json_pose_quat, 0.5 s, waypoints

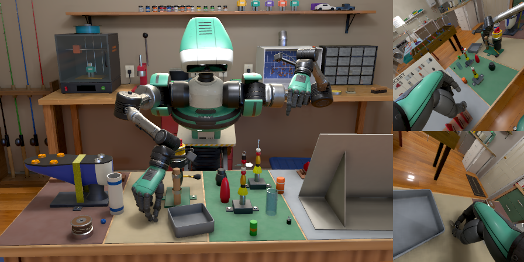R 750 -146 16, 2 3 -100, 84 -54 0, 0, tips 15 36 124, 16 59 126, 7 44 68, -10 40 60, -21 40 54. L 398 304 245, -4 -17 -98, -96 26 0, 15, tips 16 -26 124, 15 -68 126, 7 -43 74, -10 -40 66, -21 -39 60. Base. Camera 1652 20 545, -96 -4 -29, -4 100 -1
{"right": {"position": [0.750, -0.146, 0.016], "rotation": [0.009, -0.877, -0.481, -0.015], "gripper": 0.000, "thumb": [0.015, 0.036, 0.124], "index": [0.016, 0.059, 0.126], "middle": [0.007, 0.044, 0.068], "ring": [-0.010, 0.040, 0.060], "little": [-0.021, 0.040, 0.054]}, "left": {"position": [0.398, 0.304, 0.245], "rotation": [0.068, 0.604, -0.792, 0.054], "gripper": 0.015, "thumb": [0.016, -0.026, 0.124], "index": [0.015, -0.068, 0.126], "middle": [0.007, -0.043, 0.074], "ring": [-0.010, -0.040, 0.066], "little": [-0.021, -0.039, 0.060]}, "base": [0.000, 0.000, 0.000]}

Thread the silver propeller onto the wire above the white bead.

{"right": {"position": [0.751, -0.141, 0.062], "rotation": [0.009, -0.875, -0.484, -0.015], "thumb": [0.016, 0.043, 0.122], "index": [0.017, 0.051, 0.123], "middle": [0.007, 0.045, 0.064], "ring": [-0.011, 0.042, 0.058], "little": [-0.021, 0.041, 0.052]}, "left": {"thumb": [0.016, -0.027, 0.124], "index": [0.015, -0.068, 0.125], "little": [-0.022, -0.039, 0.059]}}
